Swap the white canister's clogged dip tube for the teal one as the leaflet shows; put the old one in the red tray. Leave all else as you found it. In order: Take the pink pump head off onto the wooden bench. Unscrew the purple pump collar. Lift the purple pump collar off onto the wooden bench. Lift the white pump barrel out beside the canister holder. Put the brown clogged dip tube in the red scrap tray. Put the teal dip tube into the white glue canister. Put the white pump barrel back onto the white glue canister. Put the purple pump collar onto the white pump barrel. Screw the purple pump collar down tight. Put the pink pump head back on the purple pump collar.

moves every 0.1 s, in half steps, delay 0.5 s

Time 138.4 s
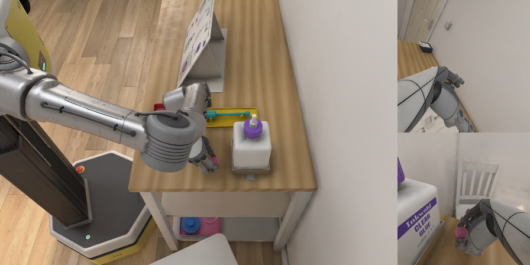C554 R492722377544590498497499400021t515530634i527568635m506568635r489547560e471628336 L472620504574534442445481419104t509510633i525388635m507387635r489387631e367640565

Rt499495500i499507500m500507500r500499503
Rt499492500i499509500m500511500r500497506
Rt499493500i499508500r500497507
Rr500498507
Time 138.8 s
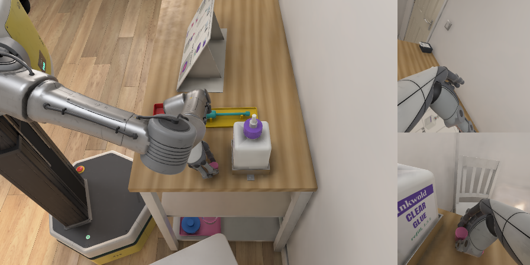C554 R492727376544590499497500400026t515528634i527570636m507570635r489547560e471633337 L472620504574534441445481419104t509510633i525388635m507387635r489387631e367640565

Rt500499500
R494492498r500500503
R488480498m500499500
R484460502500502500500t500497500i500503500m500503500r500500501
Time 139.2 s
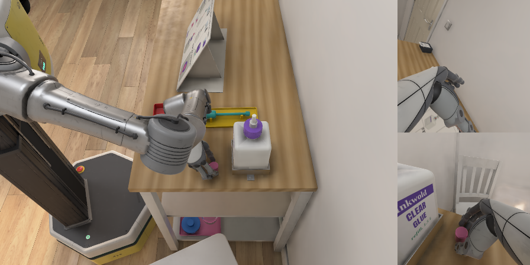C554 R492727376544590499497500400040t514522634i526578636m507579635r489545565e471633337 L472620504574534441445481419104t509510633i525388635m507387635r489387631e367640565

R482440504500506502500t499494500i500507500m500507500
R490428512502516506500t498491500i500510500m500510500
R504426518504526510500e512450510
R517422524506532512500e519430530
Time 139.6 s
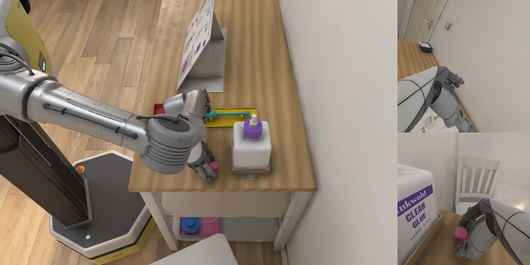C554 R492726376544590499497500400045t514520634i526581636m507582635r489543571e471633337 L472620504574534441445481419104t509510633i525388635m507387635r489387631e367640565

R523422526506534512500e519422536
R523422528506536512500e515428536
R523422526506536514500e511440526
R523422526506536514500e507442528
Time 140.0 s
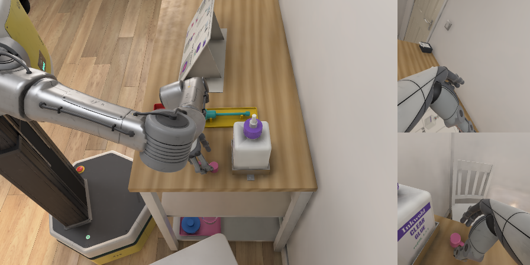C554 R489714378541591497490501401060t512513634i526590636m507590635r489543571e471627335 L472620504574534441445481419104t509510633i525388635m507387635r489387631e367640565

R523424524506536514500e505438528
R525422525506536512500e503444528
R523422526506536512500e503452530
R522426522506534512500e501452530
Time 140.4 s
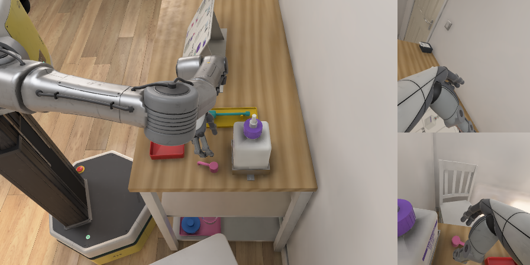C554 R493698384532594492465504406065t512511634i526592636m507592635r489543571e475612341 L472620504574534441445481419104t509510633i525388635m507387635r489387631e366640565

R526430519506534512500e499456528
R534440511508534510500e500478522
R542452501508534510500e500484520
R552468487510536508500e502496516
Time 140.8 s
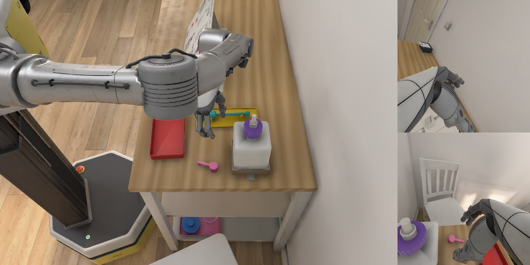C554 R498682389521597489442503419065t512510634i526592636m507592635r489543571e476599346 L472620504574534442445481419104t509510633i525388635m507387635r489387631e367640565

R562480477512536508500
R565490471512534506500
R565496469510532504500
R553500473508526502500
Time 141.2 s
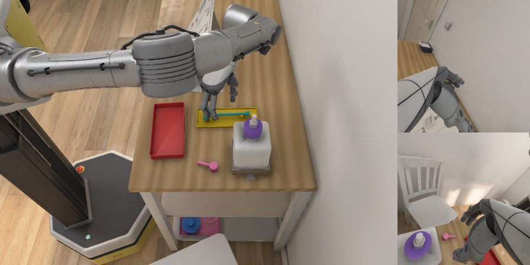C554 R504669393510599490423501436065t512510634i526592636m507592635r489543571e475591350 L472620504574534442445481419104t509510633i525388635m507387635r489387631e366640565

R534500479506516502500
R516500488502508500500
hold
hold
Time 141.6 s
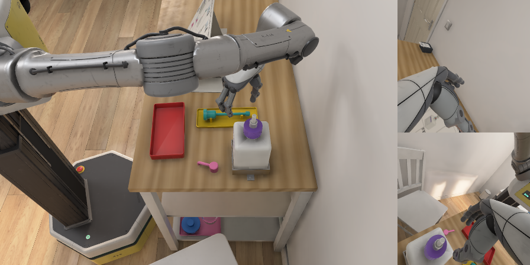C554 R517665388502600497409500458065t512510634i526592636m507592635r489543571e476592352 L472620504574534442445481419104t509510633i525388635m507387635r489387631e366640565

hold
R498500498
R498510498
R498522498
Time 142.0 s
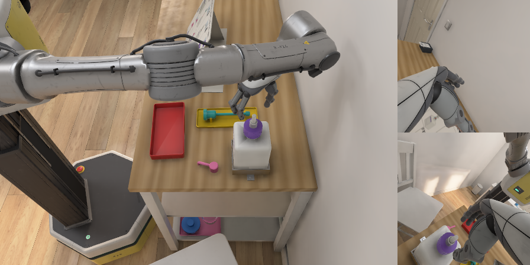C554 R524665385499600500405500468065t512510634i526592636m507592635r489543571e477598354 L472620504574534442445481419104t509510633i525388635m507387635r489387631e366640565

R498542498
R500560498t501503500i500499500m500498500
R500572498t501507500i500495500m500495500
R498568498t501506500m500495500
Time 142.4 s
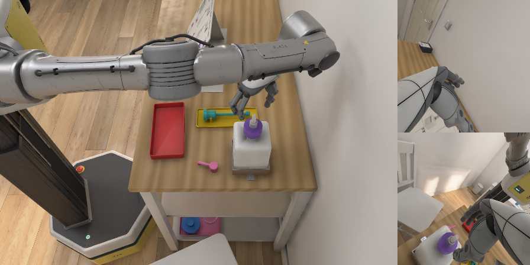C554 R524665385500600500405500468065t512510634i526592636m507592635r489543571e477598354 L472620504574534441445481419104t509510633i525388635m507387635r489387631e366640565

R496550498t501505500i500495500m500495500
R496530498t501504500i500495500m500495500
R496512498i500495500m500495500
Rt500499500i500494500m500495500
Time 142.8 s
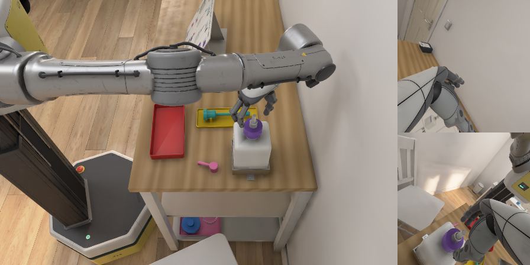C554 R524676385500600500405500468063t512512634i526591636m507591635r489543571e478603356 L472620504574534442445481419104t509510633i525388635m507387635r489387631e366640565

Rt499500500i500499500m500499500
Rt501515498i499494499m500494498r500500499
Rt503530493i498487497m500487496r500500497
Rt504539488i498481495m500482494
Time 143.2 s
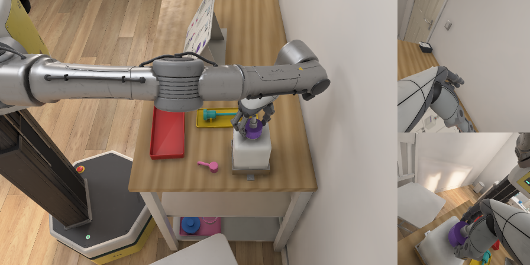C554 R524685385500600500405500468050t513518634i526584636m507584635r489543571e478610358 L472620504574534442445481419104t509510633i525388635m507387635r489387631e366640565

R498498498t503537489i498481496r500500497
Rt504538488i498479495m499480494r500500497
R498498498500496500500t504537488r500500497
R498498498500464500500t504538488r500500497
R498498498500430500500t503537488r500501497
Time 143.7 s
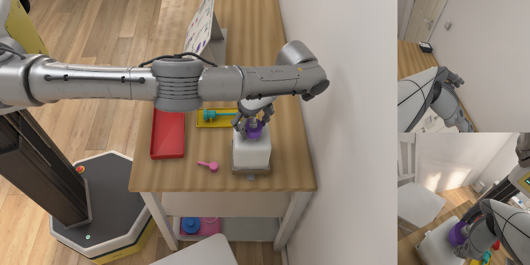C554 R524686385500600500405500468047t513519634i526582635m507583635r489543570e478610358 L472620504574534441445481419104t509510633i525388635m507387635r489387631e366640565

R496498498500404500500t503537488r500501497
R496498498500390500500t503537488r500501497
R498496498500386500500t503538488r500501498e496436496
R498496498500386500500t503538488
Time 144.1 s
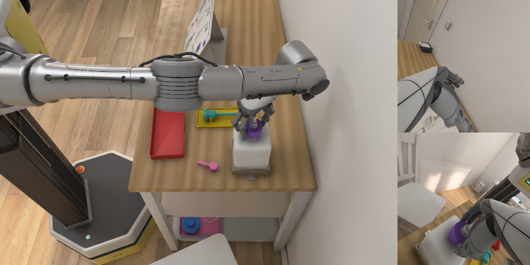C554 R524686385500600500406500467045t514520634i526582635m507582635r489543566e478610358 L472620504574534441445481419104t509510633i525388635m507387635r489387631e366640565

R498498498500386500500t503538488r500502499
R498498498500386500500t503538488
R498498498500388500500t503538488i497480496m500481494
R500498498500388500500t503538488
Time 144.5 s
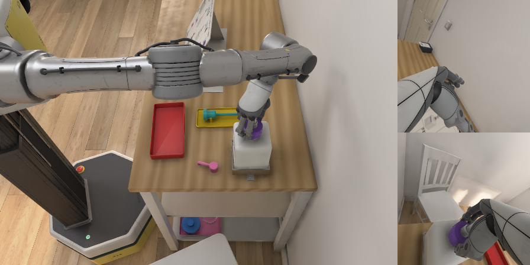C554 R524686385500600500443500418045t514520634i526582635m506582635r489544562e478601358 L472620504574534441445481419104t509510633i525388635m507387635r489387631e366640565

R500496498500388498500t503538488i498480496e475462437
R500498498500388498500t503538488
R500498498500388500500t503538488
R500498498502390500500t503538488
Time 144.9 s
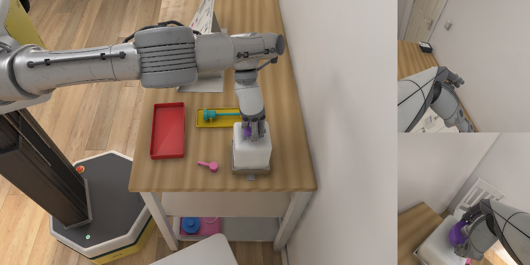C554 R524685385500600500522500402045t514520634i526581635m506582635r489546560e475588352 L472620504574534441444481419104t509510633i525388635m507387635r489387631e366640565

R500498498502392500500t503539488e469492433
R496498498502394502500t502532492i498484497m500485496
R498498498502414502500t500512498i499494499m500494499
R500498500504438500500t500499500i500499500m500499500e487524462
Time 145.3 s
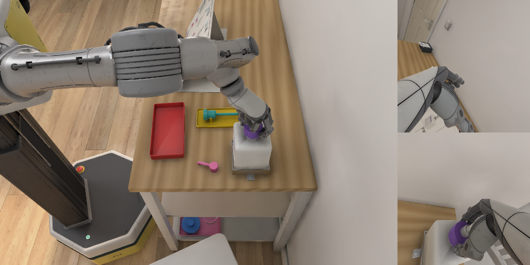C554 R524685385500600499586500450045t514520634i526581635m506582635r489547560e470580338 L472620504574534441444481419104t509510633i525388635m507387635r489387631e366640565

R502498498504464498500i500501500m500501500
R502498496504484500500t500500499
R500498498t500501500i500501500m500501500
Rt500499500i500502500m500502500
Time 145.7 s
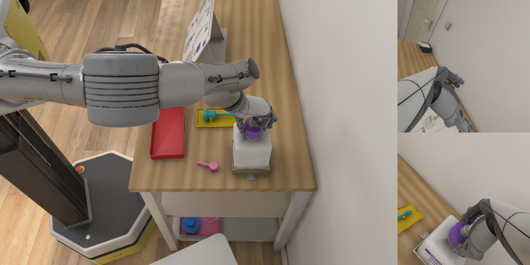C554 R524685385499600498596501527045t514520634i526582636m507582635r489547560e463577324 L472620503574534441445481419104t509510633i525388635m507387635r489387631e366640565

Rt499494500i500506500m500506500r500499503
Rt499492500i500508500m500508500r500498506
Rt499494500i499505500r500497507
R496498500500502500500t500499500m500502500r500498507
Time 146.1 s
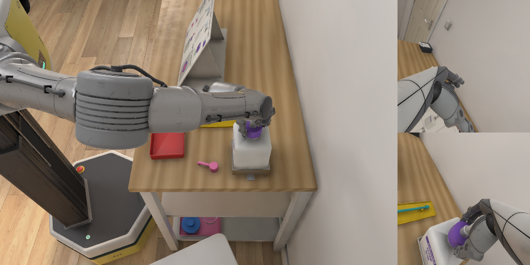C554 R524685385500600499583500556050t513517634i526583636m507583635r489547560e461581317 L472620504574534442445481419104t509510633i525388635m507387635r489387631e366640565

R496500500500516500500e508488520
R496500500500534500500t500502500m500499500r500500503
R496498502498546500500
R498496502498556500500
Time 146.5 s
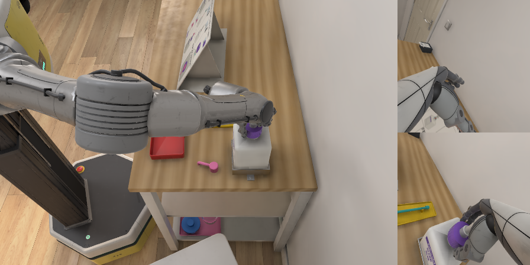C554 R524685385500600500583500556060t512512634i526589636m507589635r489545563e461582317 L472620504574534441445481419104t509510633i525388635m507387635r489387631e366640565

R500496500498580498500
R500498498498602498500
R500496500498612498500
R498498502498614500500e540516591
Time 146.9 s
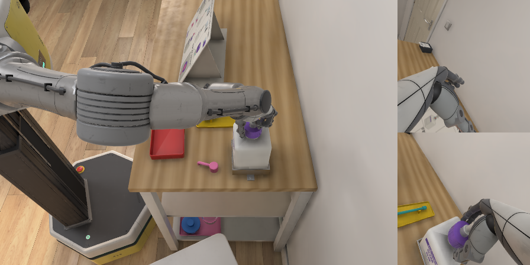C554 R524685385499600501589500546063t512511634i525590636m507591635r489543570e462579320 L472620503574534442445481419104t509510633i525388635m507387635r489387631e366640565

R496498502496614500500
R496498502496614500500
R496498500498616500500
R498500500498616502500
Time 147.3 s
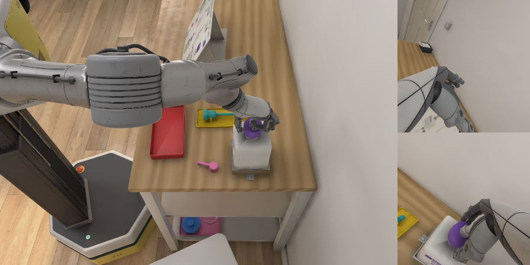C554 R524685384499600501600501493062t512511634i525590636m507590635r489544571e465579327 L472620503574534442445481419104t509510633i525388635m507387635r489387631e366640565

R498500498498614502500
R496500500498614502500
R496500500500614502500
R496500500500614500500
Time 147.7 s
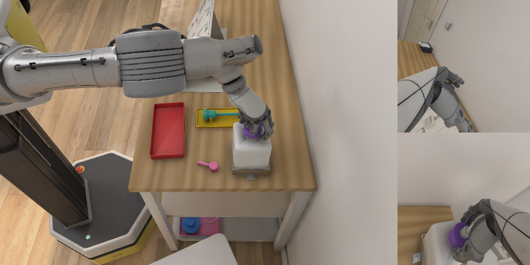C554 R524685385500600501563501423062t512511634i525590636m507590635r489544571e472583343 L472620504574534442445481419104t509510633i525388635m507387635r489387631e367640565

R496500498500614500500
R496498496500608500500t500502500i500498500m500498500
R498498498502588502500t501505500i500496500m500495500
R498498498502564502500i500495500m500495500
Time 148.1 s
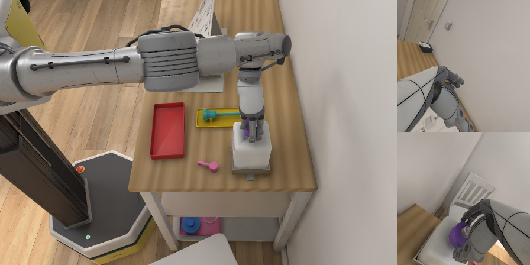C554 R524685385500600500486500401062t512511634i525590636m507590635r489544571e477594355 L472620504574534442445481419104t509510633i525388635m507387635r489387631e367640565

R496500498502534500500t501504500i500495500m500495500
Rt501504500i500495500m500495500
Ri500495500m500495500
R498498498500500500500t501504500i500501500m500501500
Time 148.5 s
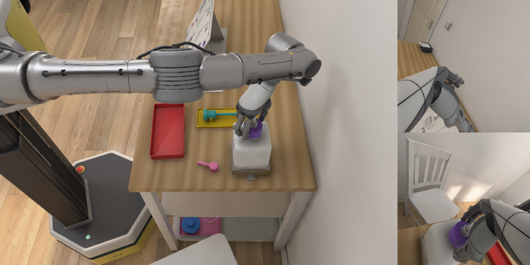C554 R524685385501600499419500442062t512512634i525590636m507590635r489544571e478606358 L472620504574534442445481419104t509510633i525388635m507387635r489387631e366640565

Ri500498499m500498499
Rt501512498i499493499m500493498r500500498
R496498498500492500500t501520496i499487498m500488497r500500497
R496498498500460500500t501521496i499487498m500487497r500500497e502480522
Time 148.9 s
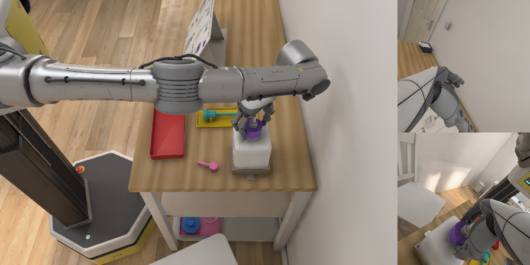C554 R524685385500600500405500468051t513517634i525585636m507584635r489544571e478611357 L472620504574534442445481419104t509510633i525388635m507387635r489387631e366640565

R498498498500426500500t501522496i499487498m500487497r500500497
R498496500500402498500t501522495r500500497
R498496498500392498500t501522495r500500497
R498496498500388500500t501522495r500501497
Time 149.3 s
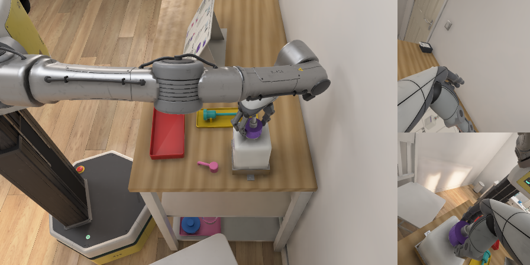C554 R524685385500600500405500468048t513520634i526584635m507584635r489544571e478611357 L472620504574534441445481419104t509510633i525388635m507387635r489387631e366640565

R498496498498386500500t501522495r500501497
R500496498500386500500t501523495r500501497
R500496498500388500500t501523495r500501497
R500496498500388500500t501523495m500489497
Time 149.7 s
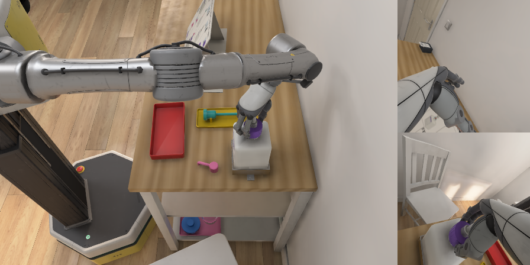C554 R524685385500600500429500429046t514520634i526582635m507582635r489544566e478603359 L472620504574534441445481419104t509510633i525388635m507387635r489387631e366640565

R498496498500388500500t501524495i499489498r500501499
R498496498500388500500t501524495r500501499e475464433
R500496498502388498500t501524495
R500496498502388500500t501523495
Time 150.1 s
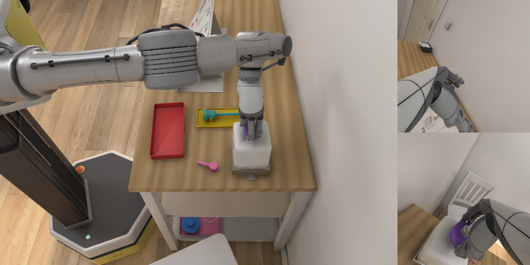C554 R524685385500600500504500400046t513519634i526582635m507582635r489545563e476591353 L472620504574534441445481419104t509510633i525388635m507387635r489387631e366640565

R498496496502390500500t501523495e464488421
R498498496502394500500t501524495
R496498498502398500500t501519497i499491499m500491498e475492455
R498498498502416500500t500507499i499497499m500496499e483502466
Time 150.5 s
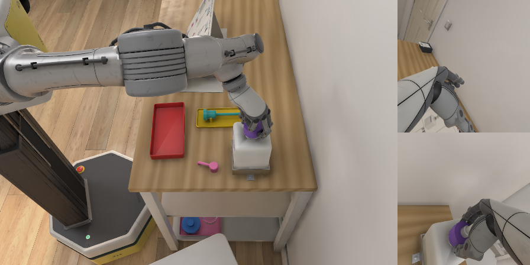C554 R524685385499600499576500435046t513519634i526581635m507581635r489546560e471582341 L472620504574534441444481419104t509510633i525388635m507387635r489387631e366640565

R500498498504438500500t500499500i500499500m500499500e487528460
R502498498504464500500t500499500i500500499m500500499
Rt500499500i500501500m500501500
Rt500499500
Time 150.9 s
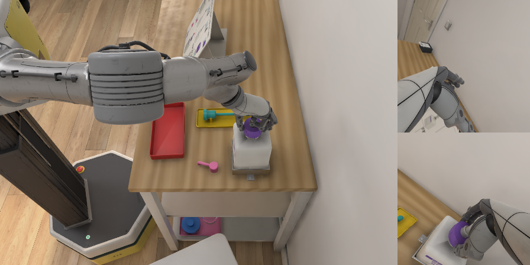C554 R524685385499600499600501509046t513519634i526581635m507582635r489546560e464578325 L472620504574534441445481419104t509510633i525388635m507387635r489387631e366640565

Rt500498499i500502500m500503500
R498498500502500500500t499494500i500506500m500506500r500499503
Rm500506500r500498506
Rr500497507
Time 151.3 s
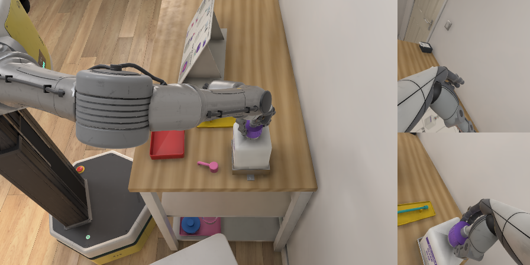C554 R524684385500600499584501555049t513517634i526583635m507583635r489546560e461581317 L472620504574534441445481419104t509510633i525388635m507387635r489387631e366640565

R496498500500506500500t500499500r500498507
R496500500500524502500r500499505e508490520
R496498502500542502500
R498498502498550500500r500500502
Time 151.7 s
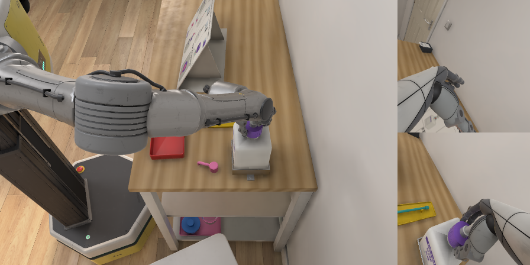C554 R524684385500600500583500556055t513515634i526586635m507586635r489546560e460582316 L472620504574534441445481419104t509510633i525388635m507387635r489387631e366640565

R498496502498568498500
R498498500498592498500
R500496500498610498500e538508573
R500496502498614500500
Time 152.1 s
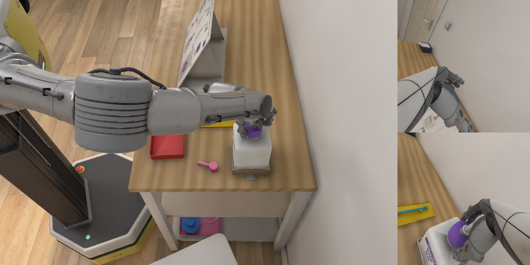C554 R524685384499600500587500550062t512511634i526590635m507590635r489543569e461580317 L472620503574534442445481419104t509510633i525388635m507387635r489387631e366640565

R500496502496614500500
R498498500496614500500
R496500500496614500500e534536591
R496500500498614502500
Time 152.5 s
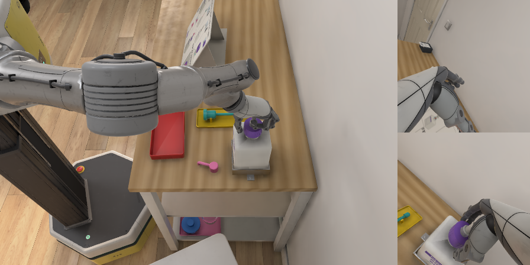C554 R524685385499600501600501503062t512511634i526590635m507590635r489543571e464580324 L472620504574534442445481419104t509510633i525388635m507387635r489387631e366640565

R496498500498614502500
R496500498498616502500
R498500500500614500500
R498500498500614500500
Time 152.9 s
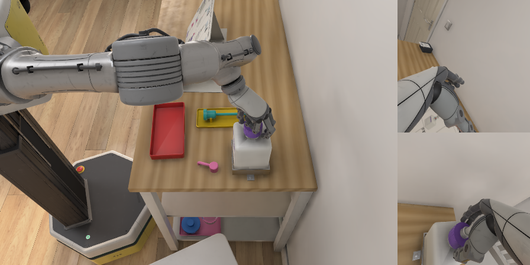C554 R524684385500600501571501429062t512511634i526590635m507590635r489543571e471583340 L472620504574534442445481419104t509510633i525388635m507387635r489387631e367640565

R496500498500614502500
R496500498500614502500t500501500i499499500
R496500498500600500500t501504500i499496500m500496500
R498500498502576500500t501505500i500494500m500495500
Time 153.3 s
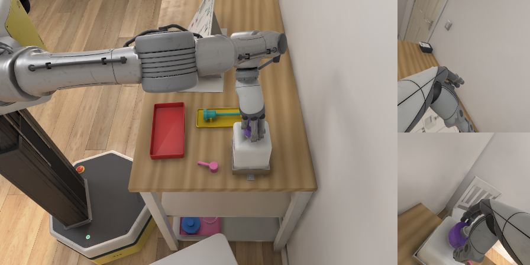C554 R524684385500600500496500400062t512511634i526590635m507590635r489543571e476592353 L472620504574534442445481419104t509510633i525388635m507387635r489387631e366640565

R496498498502548500500t501505500m500495500
R496498498t501504500i500495500m500495500
Rt501504500i500495500m500495500
Rt501504500i500499500m501500500
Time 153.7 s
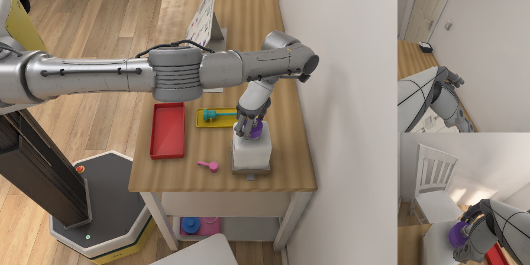C554 R524684385500600499424500435062t512511634i526590635m507590635r489543571e478605358 L472620504574534442445481419104t509510633i525388635m507387635r489387631e366640565

Rt500504500i500498500m500498500
R498498498500478500500t501513498i499494499m500494498r500501497
R498498498500442500500t501521496i499489498m499489497r500500497
R496498500500412500500t501522496m500488497r500500497
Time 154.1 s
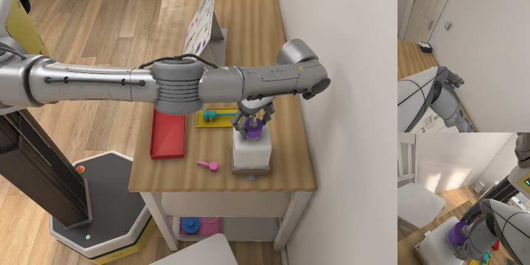C554 R524684385500600500405500468051t513517634i526584635m507584635r489543571e478610357 L472620504574534442445481419104t509510633i525388635m507387635r489387631e366640565

R496498498500396500500t501522495i499487498m500487497r500500497e498446506
R498496498500388500500t501522495r500500497
R498496498500388500500t501523495r500500497
R498496498500388500500t501523495r500501497
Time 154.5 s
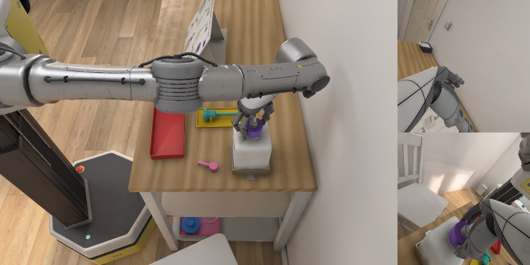C554 R524684385500600500409500458048t513519634i526583635m507584635r489544570e478610357 L472620504574534441445481419104t509510633i525388635m507387635r489387631e366640565

R498496498500388498500t501523495r500501497
R498498498500388498500t501523495r500501497
R498498498500388500500t502524495e481454450
R498496498500388500500t502524495i499489498r500501498
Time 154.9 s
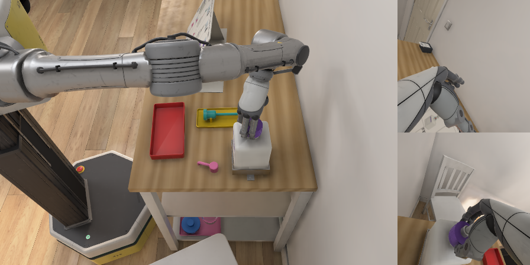C554 R524684385500600500463500407046t513519634i526582635m507583635r489543566e477599357 L472620504574534441445481419104t509510633i525388635m507387635r489387631e366640565

R498496498500388500500t502524495
R498498496500388500500t502524495m500489497r500502499
R500498496502388500500t502524495
R500496498502390500500t502524495e464492425
